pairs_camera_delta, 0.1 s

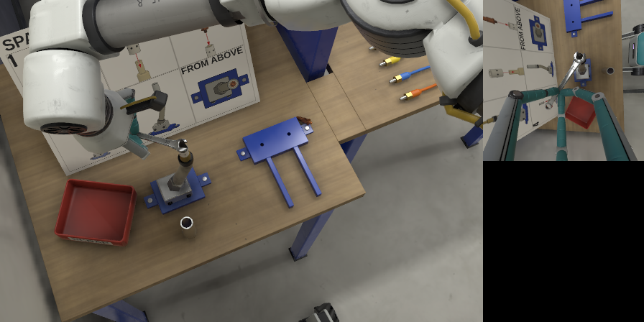R -178 -33 841, 4 12 99, -23 97 -11, 5, tips 0 -17 200, 3 -4 199, -3 -3 198. Camera 980, 1 -37 -93

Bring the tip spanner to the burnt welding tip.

position x=-2 y=+15 z=-6 rotation rx=-1.0 ry=-1.1 rz=-2.8 grip=+44 thumb thumb_x=+0 thumb_y=+34 thumb_z=-13 index index_x=-36 index_y=-16 index_z=-22 middle middle_x=+34 middle_y=-15 middle_z=-20
